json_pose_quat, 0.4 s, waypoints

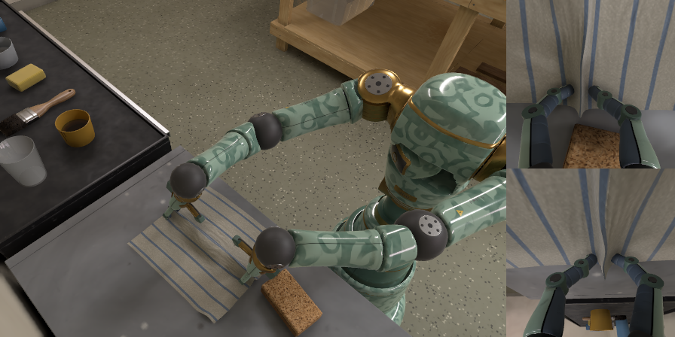R 508 -349 930, 1 -34 -94, 100 4 0, 12, tips 0 1 96, 0 23 96. L 499 -127 930, 1 -26 -97, -100 -4 0, 12, tips 0 3 96, 0 -20 96. Camera 738 66 1651, -47 -41 -78, -69 72 4
{"right": {"position": [0.508, -0.349, 0.930], "rotation": [0.125, 0.682, 0.711, -0.122], "gripper": 0.012, "thumb": [0.000, 0.001, 0.096], "index": [0.000, 0.023, 0.096]}, "left": {"position": [0.499, -0.127, 0.930], "rotation": [0.089, 0.716, -0.686, 0.094], "gripper": 0.012, "thumb": [0.000, 0.003, 0.096], "index": [0.000, -0.020, 0.096]}}

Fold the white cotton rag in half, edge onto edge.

{"right": {"position": [0.509, -0.350, 0.928], "rotation": [0.128, 0.683, 0.710, -0.116], "gripper": 0.000, "thumb": [0.000, 0.008, 0.091], "index": [0.000, 0.008, 0.093]}, "left": {"position": [0.500, -0.128, 0.929], "rotation": [0.090, 0.716, -0.686, 0.093], "gripper": 0.008, "thumb": [0.000, 0.001, 0.095], "index": [0.000, -0.018, 0.096]}}
